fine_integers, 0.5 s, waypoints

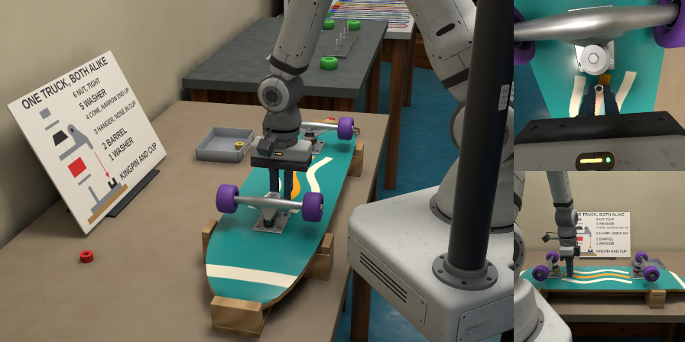R 347 235 905, 0 1 -100, 64 77 1, 13. Base. Camera -651 718 1489, 83 -36 -43, -41 -91 -3
34672,23502,90537,-10749,-29514,-104,1309,0,0,0

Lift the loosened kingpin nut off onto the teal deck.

34694,23510,90808,-10747,-29518,-107,2809,-8,2,0
